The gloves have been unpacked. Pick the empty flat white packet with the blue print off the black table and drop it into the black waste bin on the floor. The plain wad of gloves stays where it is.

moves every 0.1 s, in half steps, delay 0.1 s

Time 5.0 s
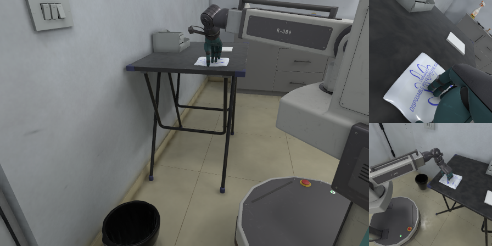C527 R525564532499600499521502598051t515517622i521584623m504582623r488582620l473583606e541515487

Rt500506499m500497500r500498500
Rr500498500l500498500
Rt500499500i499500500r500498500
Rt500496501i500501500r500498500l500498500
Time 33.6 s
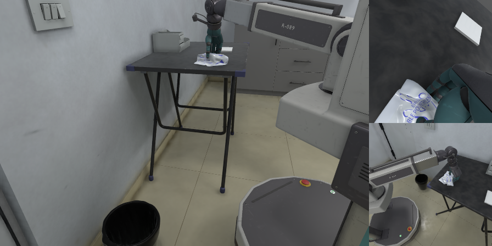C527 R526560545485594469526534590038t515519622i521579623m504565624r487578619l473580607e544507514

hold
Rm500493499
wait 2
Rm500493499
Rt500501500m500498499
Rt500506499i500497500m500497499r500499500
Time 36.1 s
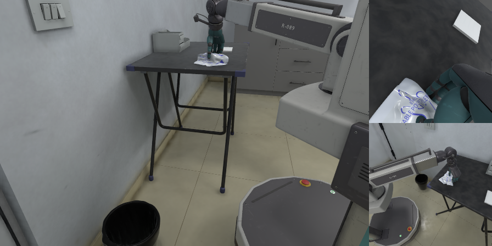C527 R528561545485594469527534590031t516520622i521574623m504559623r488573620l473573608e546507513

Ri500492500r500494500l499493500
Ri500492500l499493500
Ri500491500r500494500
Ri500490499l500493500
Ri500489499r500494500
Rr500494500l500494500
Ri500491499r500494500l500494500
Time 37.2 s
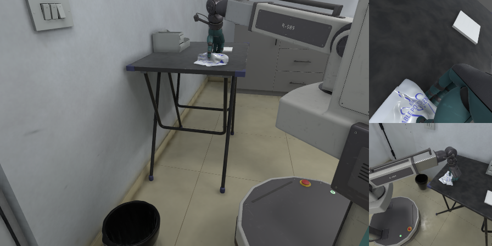C527 R527560545485594469527534590025t515520622i522563623m504557623r488565620l472564608e546507514

Rl500495500
R499500496i499495499r500494500l500495500
hold
Rt500503500i499498500r500494500l500495500
Rt500508499i499497499m500498499r500491500l501492499
Rt500503500i500499500m500499500r500494500l501495500
Rt500506500i500496499
Rt500507500i500496499
hold
Rt500507500r500495499
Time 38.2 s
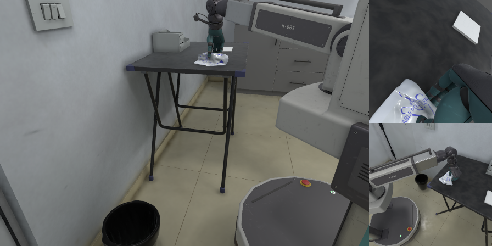C527 R527560545485594469527534590020t515523622i521560622m504556623r487561620l472561608e545507513

Rt500507500
Ri500499500
Rt500507500i500501500
Rt500507500
Rt500507500
Rt500507500r500497499
Rt500507500i500501500
Rt500507500
Rt500507500
Rt500507500
Rt500507500
Rt500507500l500499500
Rt500507500l500499500
Rt500507500
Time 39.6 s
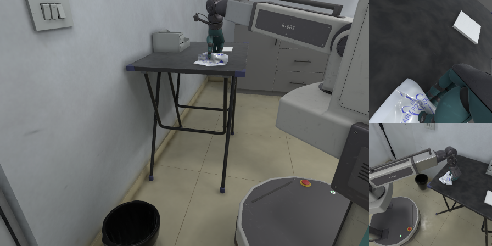C527 R527560545485594469527534590014t515529622i521561622m504556623r487559619l472559608e545506513

Rt500507500
Rt500507499
Rt501505498i500497499m500498499l500497500
Rt501509497i500495499m500497499l500495499
hold
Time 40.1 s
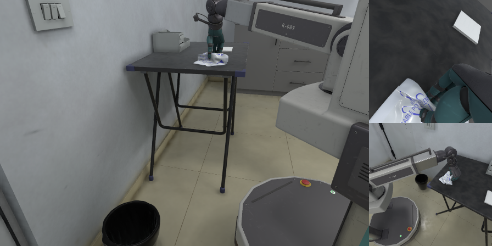C527 R527560545485594469527534590007t515536622i521560622m504555623r487558619l472558608e545507513

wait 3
R499498499
R497498500
Rt501506498
hold
Ri500496499
hold
R496496498t501506498l500498500
R496494498
R496492498
R496488498
R496484496m500498499
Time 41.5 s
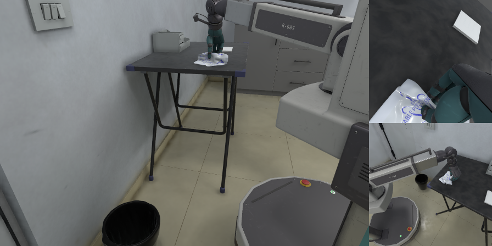C527 R527560545485594469527534590002t515539621i521558622m504554622r487558619l472555607e545507513

R496480496m500498500
R495474494
R496470493
R496464493
R495458491
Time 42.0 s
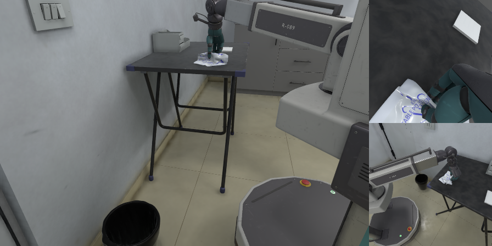C527 R527560545485594469527534590001t516540621i521558622m504554623r487558619l472555607e545506513

R493452490l501497499
R493446490t500503499
R493440487
R493434487
R492426486
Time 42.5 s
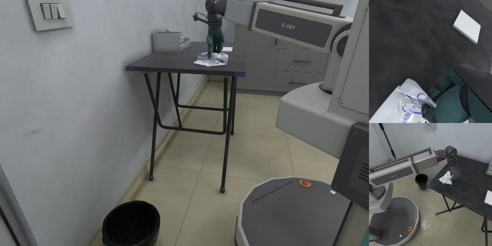C527 R527559544486594468528535590001t516541620i521558622m504555623r487559619l472555607e545506513

R491420484
R491414484
R491408481
R491402481
R489396480
R489392480
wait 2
R501498499500500500500
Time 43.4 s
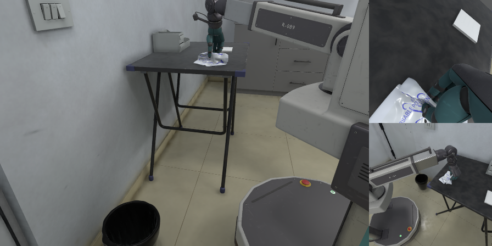C527 R527559543486593467528535589000t516542620i522559622m504556624r487560620l473555607e544505513

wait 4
R500496500l500498500
R500492500
R500488500t499500500
R501484499i499497499
R501480499
R501476499t499499500
R501474499
R500470500
R500466500
R500462500
R500460500i500498499
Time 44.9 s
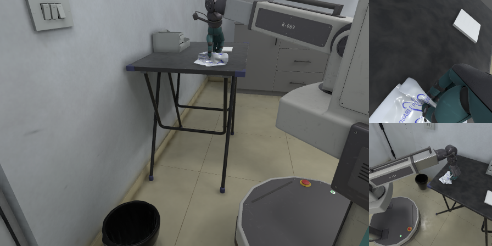C527 R527558543487593466528536589000t516542620i521558622m504556624r487559620l472554607e544505513

R500458500
R500456500
R500454500
R501452501
hold
R500450503
R500448503
R500448503
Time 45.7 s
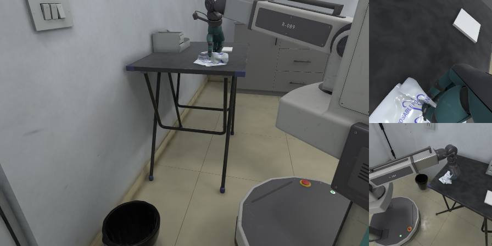C527 R527558543487593466528537589000t516542620i521558622m504557624r487560620l472555607e544504514

R500448503
hold
hold
R498450504
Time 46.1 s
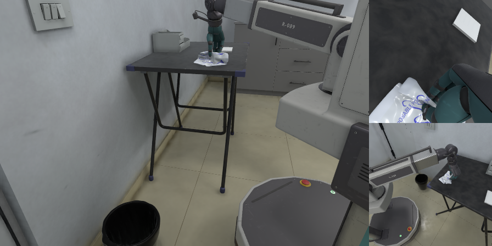C527 R528557543488593465528537589000t516542620i521558622m504557624r487560620l472555607e544504514

hold
hold
hold
R497470500
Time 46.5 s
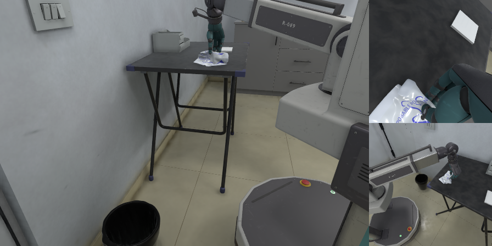C527 R527554543488593465528537589002t515540621i521558622m504556624r487559620l472554607e544501514

R499476499t500501500
hold
hold
R502490493
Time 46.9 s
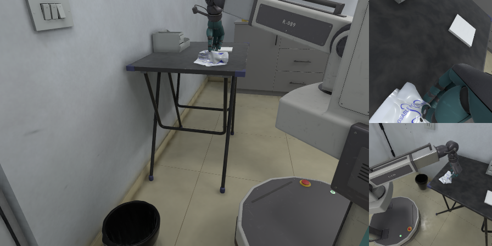C527 R527550544486594468528535589000t515541621i521557621m504553623r487559619l473553607e544498514

hold
R504506493t500498501i500508502m500503500r500499500l500505501
Ri500504501r500498500l500506501
hold
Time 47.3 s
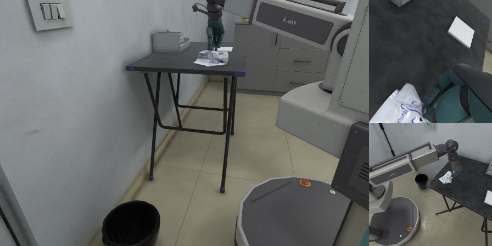C527 R527550544486594468528535589000t515541621i521559622m504553622r487558619l473554607e544498514

Rt500499501i500499500
hold
hold
R501500501501500499500t500497500i500499500m500503500r500503500l500503500
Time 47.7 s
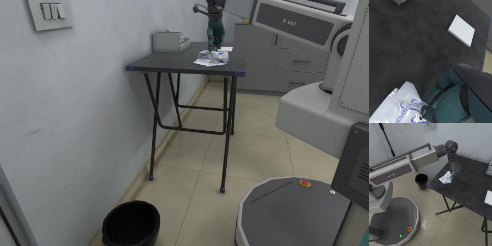C527 R527551543486594467528535589004t515539622i521560622m504556623r487556619l473558608e544499514

R501500501504498499500t500494500i500502500m500507500r500507500l501503500
R501498501507496499500t500490500i500506501m500510500r501508500l500508500
R503494500509496497500t500489500i500509501m500511500r500511500l500508500
R504494502510496496500t500488500i500511500m500511500r500510500l499512500
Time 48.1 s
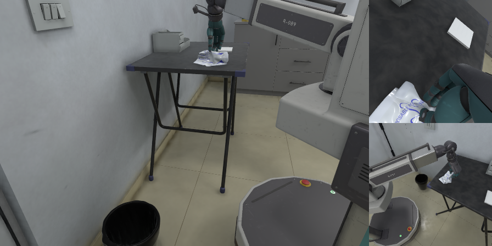C527 R528551543488595471527531591020t515531622i521565623m504565623r488565619l473565608e544499511

R504496502511496495500t500488500i500511500m500511500r500511500l499513499
R503496500511496495500t500488500i500512500m500512500r500512500l500513499
R504496499511496495500t500488500i500512500m500512500r500512500l500511498
R504496499511496495500t500489500i500511500m500511500r500511500l500510498
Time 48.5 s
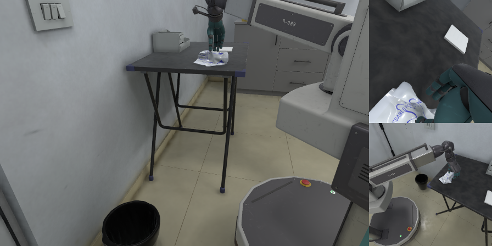C527 R529551543493598479525522594048t515517622i521579623m504579623r487579619l473581607e544500507

R504498499511496495500
R504498502510496496500r500504500
R504498502509496497500
R501498501507498499500
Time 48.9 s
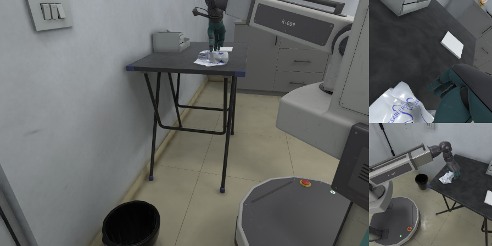C527 R529551544496599486523515596062t515510622i521586623m504586623r487586619l473587605e544501504

R501498501506498497500
R501498501506498497500
hold
hold
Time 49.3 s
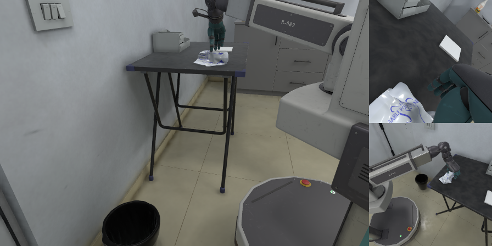C527 R530550544498600490521510597062t515509622i521586623m504586623r487586619l473587605e544502502

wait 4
R503498503
hold
hold
hold
R500506500
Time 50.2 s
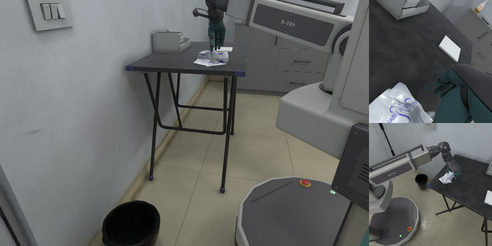C527 R530550544498600490522510597062t515509622i521586623m504586623r487586619l473587605e544502502

R500512500501500499500
R500518497
R502522496503500500500
R502524496503500500500
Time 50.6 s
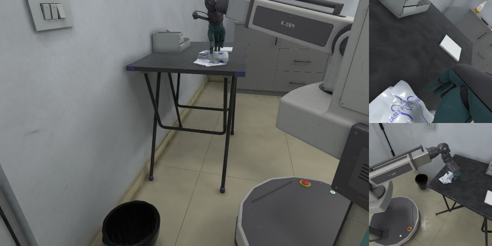C527 R530554543498600492521508597062t515509622i521586623m504586623r487586619l473587605e544505500

R500522497
R500518497501500499500
R503518497
R501516499503500500500
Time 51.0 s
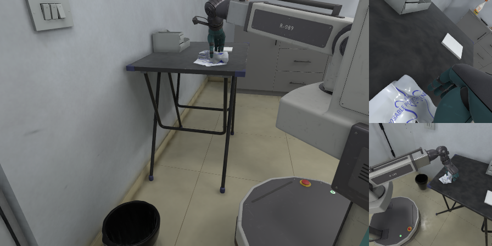C527 R530558542499600493522507597062t515509622i521586623m504586623r487586619l473587605e544509499

R500512500
hold
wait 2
R500500500t500504500i500497500m500497500r500496500l500497501
R501500499t500505500i500495500m500495500r500495500l500496501
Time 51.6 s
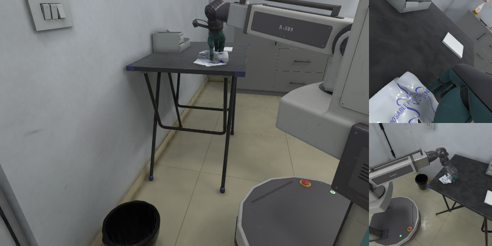C527 R530559542499600494521506597062t515509622i521586623m504586623r487586619l473587605e544510498

R501500499r500495500l500496501
R500500500i500496500m500495500r500495500l500496501
R499500499i500495500m500495500r500495500
Rt500501500m500495500r500495500
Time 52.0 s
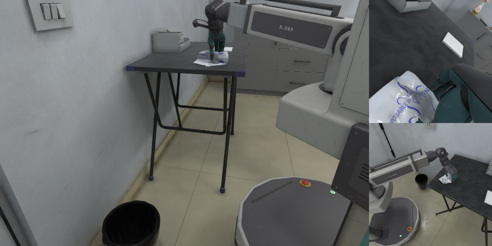C527 R530559541499600494522506597052t515514622i521581623m504580623r487580619l473582606e544510497

Rt500502500i500495500m500495500r500495500l500496501
Rt500503500i500495500m500495500r500495500l500496501
Rt500503500i500495500m500495500r500495500l500496501
Rt500504500i500494500m500495500r500495500l500495501
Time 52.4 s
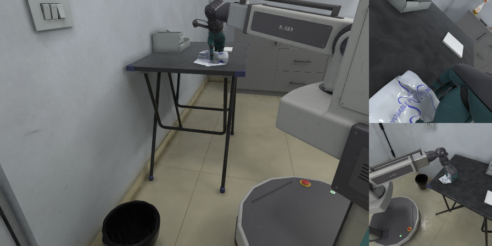C527 R530559541499600494522506597046t515516622i521576623m504576623r487575619l473579607e544510497

Ri500494500m500495500r500495500l500495501
Rt500504500i500494500m500495500r500495500
Rt500505500i500494500m500495500r500495500l500494500
Rt500505500i500493500m500495500r500494500
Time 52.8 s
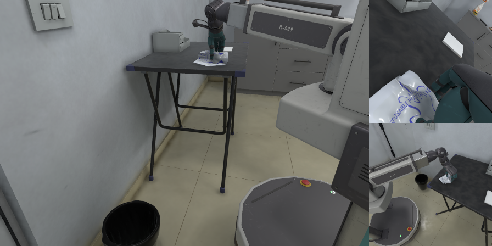C527 R530559541499600494521506597038t515519622i521571623m504571623r487571620l473575608e544510497

Rt500505500i500493500m500495500r500494500l500495500
Rt500505500i500492500m500495500r500494500l500495500
Rt500506500i500491499m500495500r500494500l500494500
Ri499491499m500494500r500494500l500494500
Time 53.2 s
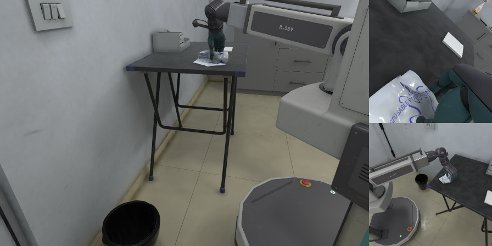C527 R530559541499600494521506597033t515521622i522569624m504569623r487568620l473571608e544510497

Rt500506500i499491499r500494500l500494500
Rm500494500r500493499
Rt500506500m500494500r500493499l500495500
Rt500506500i500493499m500494500r500493499l500495500
Rt500506500m500493500l500495500
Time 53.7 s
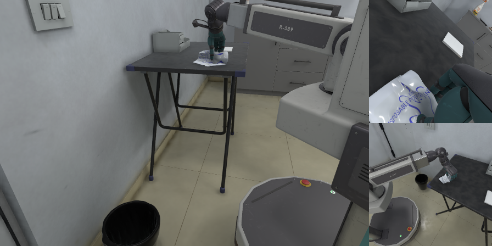C527 R530559541499600494521506597025t515525623i521564623m504566624r487565620l472567608e544510497

Rt500506499m500493499r501493500l500495500
Rt500507499m500493499l500495500
Ri500495499m500493499r501494500l500494500
Rt500506499i500495499m500493499r500493499
Rt500506500i500495499m500493499r500494499l501494500
Rl501494500
Rt500506500
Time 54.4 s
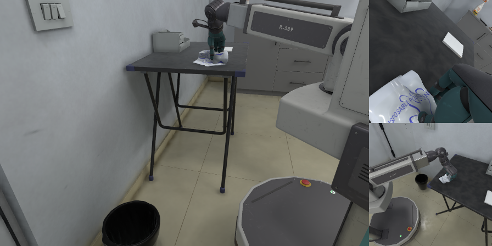C527 R530559541499600494521506597018t515528622i521561622m503562623r487561620l472564608e544510497

Ri500496499
Rt500506499
Rt500506499
Rt500506500
hold
Rt500506500
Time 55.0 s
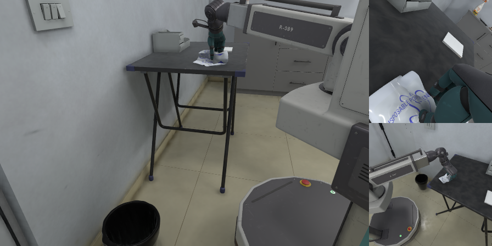C527 R530559541499600494522506597011t515532622i521558622m503558623r487558620l472561608e544510497

Rt500506499i500501500
Rt500506499l500498500
Rt500506498i500504501r500497500l500496500
Rt501510496i499501500m501497499
Rt501514495i499498500m501496499
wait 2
R501498501
R501496501
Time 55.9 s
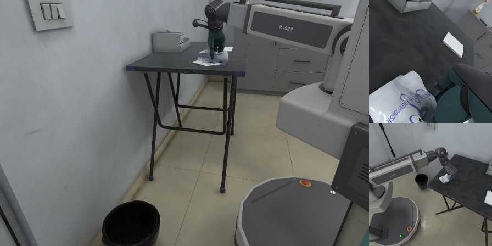C527 R530559541499600494521506597005t516538622i521559622m504557623r487557620l472558608e544510497

R501494501
R501490501
R501488501i500497499m500496498r501497500l500497500
R501484501t501511496
R501480501i500496499
R500478503
R500474503
R500472503
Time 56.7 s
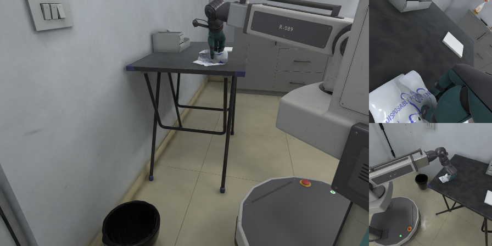C527 R530559541499600493521507597003t516540621i521558622m504556623r487557620l472558608e544510497

R498468504
R498466504r500496499
R498464507
R498462507m500495499l500497500
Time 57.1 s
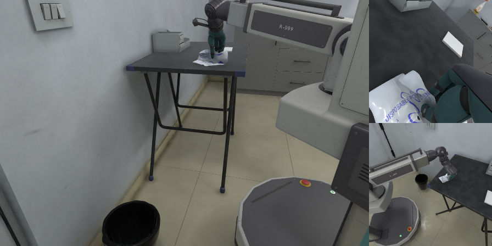C527 R530558540500600493521507597001t516541621i521558622m504556623r487557620l472557608e544509497

R498460507
R498460507t500508497
R498458507
R498458507
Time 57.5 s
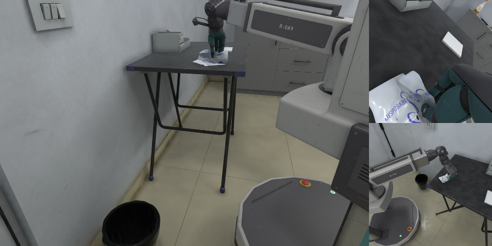C527 R530557540500600492521508597000t517542621i521558622m504556623r487556620l472557608e544508497

hold
hold
R497462508t500508497i500496499
hold
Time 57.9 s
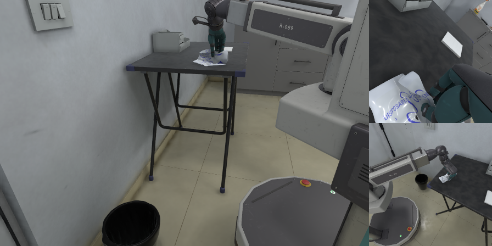C527 R530556540500600492522508597000t517542621i521558622m504555623r487556620l472556607e544507497

Rr500496499
hold
Rt500507497l501498500
Rt499505498i500498499
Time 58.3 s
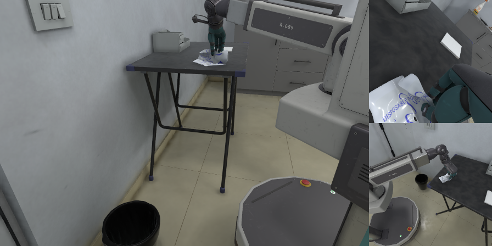C527 R530555541500600492522508597000t517543621i521557622m504554623r487555620l472556607e544506498

Rt499504499i500499500
Rt499503499r501497500
R501480501
Rt500502499m500499500l500498500
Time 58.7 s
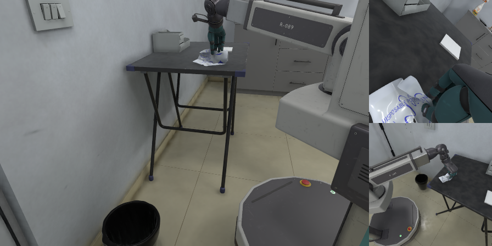C527 R530554541499600493522507597000t516542621i521557622m504553622r487554620l472555607e544505498

R501486499i499500500r500497499
R503488497t500501500
Ri500501500
R504502493
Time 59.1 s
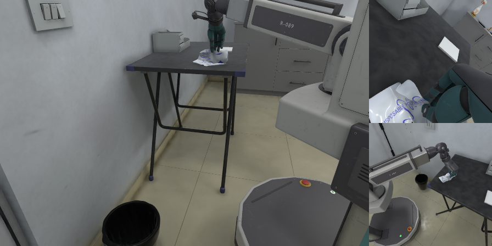C527 R529551542499600495521505598000t515542621i520558622m504553623r487552619l472553607e544503498

Rt500499500
R504504496l500499500
R504502496
hold
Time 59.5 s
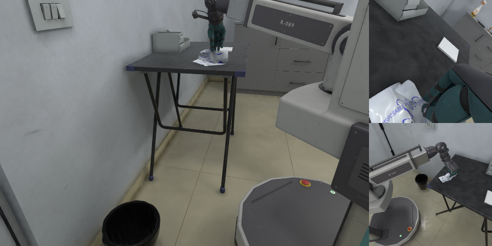C527 R530551542498600495521506598000t515542621i521558622m504553622r487551619l472553607e544503497

R501500499t500498501i500498500m500504501r500503500l500502500
R501498501r500506500l500506501
hold
Rt500499500m500501500
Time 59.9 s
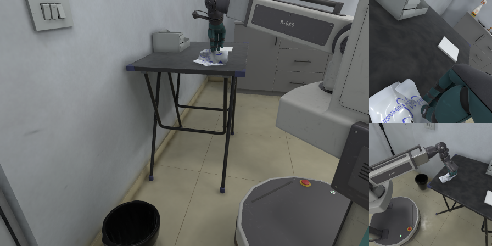C527 R530551541499600494521506597002t515540622i521557622m504556623r487555619l472556607e544503497

R500496500
R501500501
Rt500498500i500501500m500502499r500501500l500502500
R501498501t500495500i500505501m500505500r500505500l500505500
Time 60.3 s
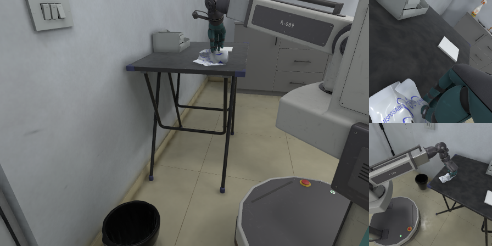C527 R530551541499600494521506597003t515539622i521557622m504556623r487557619l472559608e544504497

R503494500501502499500t500492500i500508501m500508500r500508500l501506500
R503492500504502499500t500489500i500510501m500510500r501509500l500510500
R501492499506502500500t500488500i500511501m500511500r501510500l500511500
R503492497507504499500t500488500i500511500m500512500r500511500l500512499
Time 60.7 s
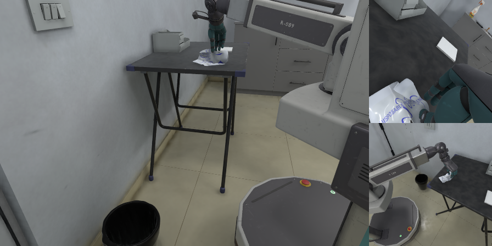C527 R530551541499600497523503597024t515528622i521567623m504567623r488567619l472569608e544504496

R503492497509504497500t500488500i500512500m500512500r500512500l500511499
R501496499509504497500t500488500i500512500m500512500r500512500l500511498
R501498501507504499500t500488500i500511500m500511500r500512500l500510498
R501498501509504497500t500492500l500507498
